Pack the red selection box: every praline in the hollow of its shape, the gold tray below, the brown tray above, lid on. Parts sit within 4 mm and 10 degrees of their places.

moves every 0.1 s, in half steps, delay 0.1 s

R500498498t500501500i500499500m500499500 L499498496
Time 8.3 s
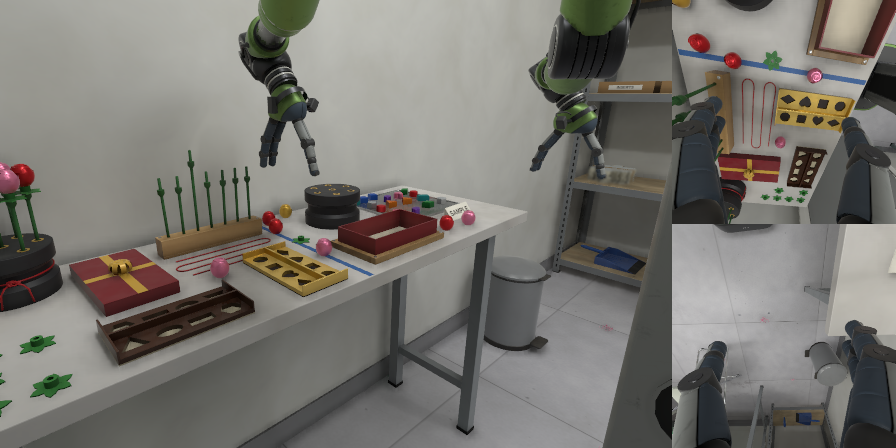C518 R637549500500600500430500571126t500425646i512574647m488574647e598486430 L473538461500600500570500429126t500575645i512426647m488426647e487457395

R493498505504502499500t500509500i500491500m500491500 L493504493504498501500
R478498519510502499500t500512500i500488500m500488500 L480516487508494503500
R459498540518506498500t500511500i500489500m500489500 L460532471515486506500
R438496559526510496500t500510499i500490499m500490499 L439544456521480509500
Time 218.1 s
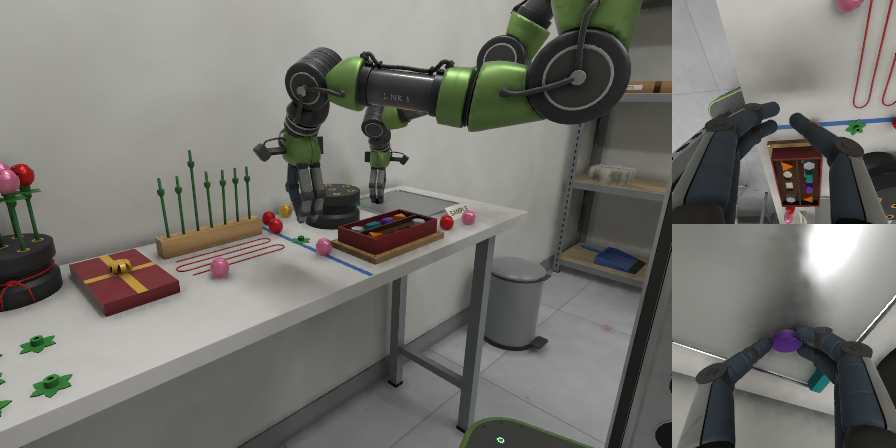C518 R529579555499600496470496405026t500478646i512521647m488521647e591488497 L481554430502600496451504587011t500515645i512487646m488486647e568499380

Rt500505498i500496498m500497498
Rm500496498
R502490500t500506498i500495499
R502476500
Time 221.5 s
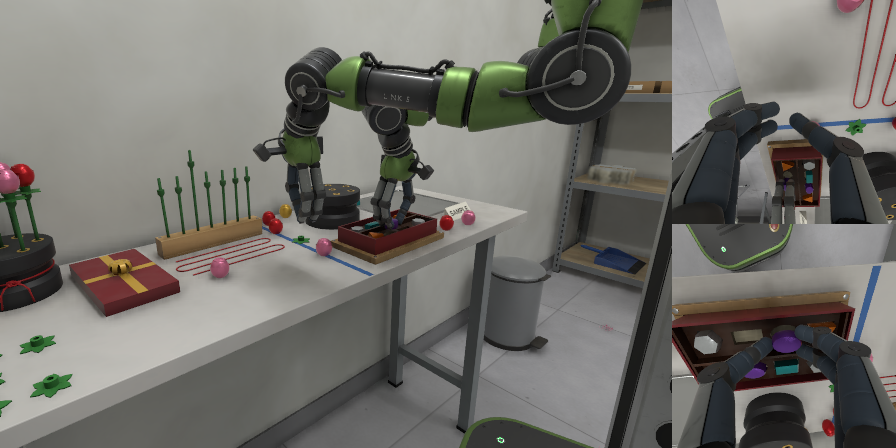C518 R527568463491600496427491432024t500479645i512520647m488520646e602495468 L481554430502600497451504587011t500515645i512487646m488486647e568499380

R502512502499494496500
R502516502503494492500
R500516500503498490500
R500512498503500492500
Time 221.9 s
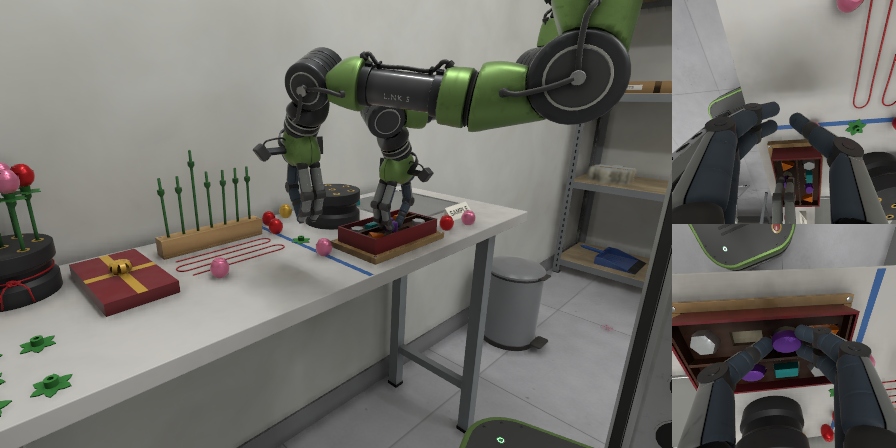C518 R527570463493600496429492430024t500479645i512520647m488520646e601495468 L481554430502600497451504587011t500515645i512487646m488486647e568499380

R502508500
R502502500
hold
hold
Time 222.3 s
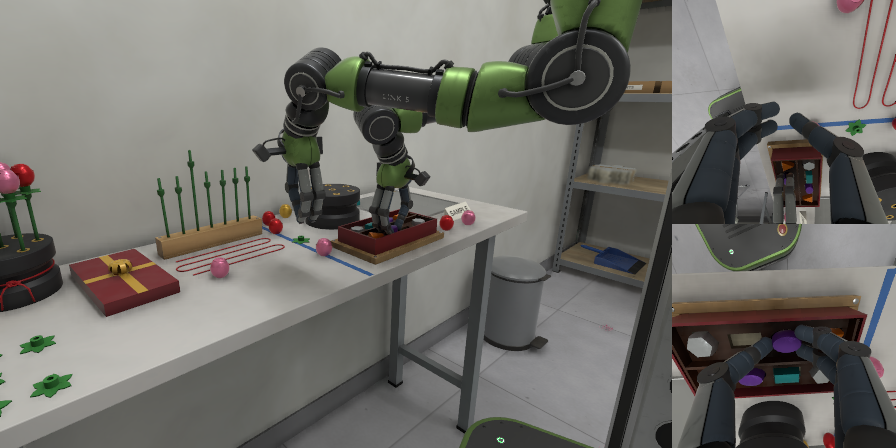C518 R526572463497600497429496430024t500479645i512520647m488520646e598494467 L481554430502600497451504587011t500515645i512487646m488486647e568499380

hold
hold
hold
Rt500502499i500497499m500498500
Rt500501500i500499500m500499500
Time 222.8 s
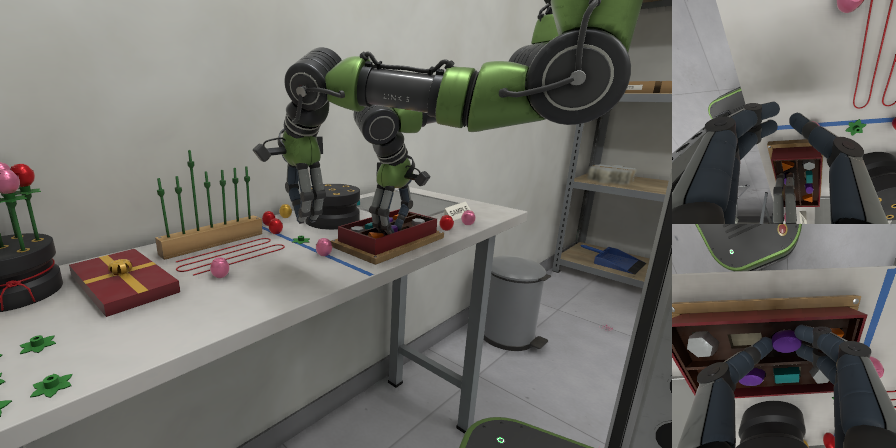C518 R526572463497600497429496430024t500479645i512520647m488520646e598494467 L481554430502600497451504587011t500515645i512487646m488486647e568499380

Rt500498500i500502500m500502500
Rt500497500i500503500m500503500
Rt500497500i500503500m500503500
hold
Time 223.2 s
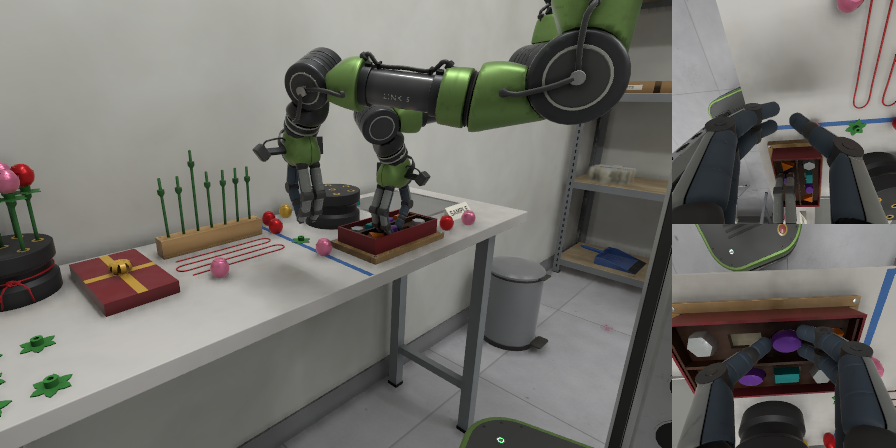C518 R526572463497600497429496430028t500477645i512522647m488523646e598494467 L481554430502600497451504587011t500515645i512487646m488486647e568499380

Rm500501500
Rt500499500
R502492500499498504500t500499500
R504478501497496510500m500499500
R505458503497492519500t500499500m500500499
